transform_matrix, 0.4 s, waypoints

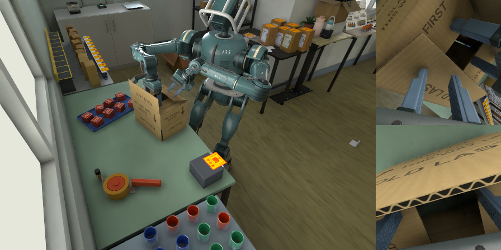R 480 -169 198, 2 2 -100, -33 -94 -2, 104. L 419 -87 239, 17 -57 -81, 23 -77 59, 30. Base. Camera 1215 495 880, -64 -39 -66, -53 85 1
right matrix: 0.944 -0.330 0.016 0.480 -0.331 -0.944 0.015 -0.169 0.010 -0.020 -1.000 0.198; gripper: 0.104
left matrix: 0.959 0.231 0.166 0.419 0.284 -0.773 -0.567 -0.087 -0.002 0.591 -0.807 0.239; gripper: 0.030
base: 0.000 0.000 0.000

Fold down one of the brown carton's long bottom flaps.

right matrix: 0.957 -0.289 0.013 0.483 -0.289 -0.957 0.029 -0.172 0.004 -0.031 -1.000 0.207; gripper: 0.064
left matrix: 0.960 0.232 0.155 0.428 0.280 -0.778 -0.563 -0.090 -0.010 0.584 -0.812 0.212; gripper: 0.031
